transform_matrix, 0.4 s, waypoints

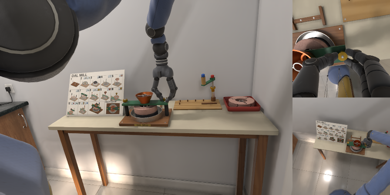R 474 -765 123, 0 1 -100, -85 -53 0, 16, tips 0 -19 175, 15 20 177, -15 18 177. Base. Camera -239 -252 428, 83 -46 -32, -52 -85 -12
matrix: 0.528 -0.849 -0.003 0.474 -0.849 -0.528 0.007 -0.765 -0.008 -0.001 -1.000 0.123; gripper: 0.016; thumb: 0.000 -0.019 0.175; index: 0.015 0.020 0.177; middle: -0.015 0.018 0.177
base: 0.000 0.000 0.000

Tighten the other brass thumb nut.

matrix: -0.281 -0.960 0.001 0.476 -0.960 0.281 0.009 -0.767 -0.009 0.001 -1.000 0.123; gripper: 0.001; thumb: 0.000 0.008 0.162; index: 0.015 -0.004 0.168; middle: -0.015 -0.002 0.169
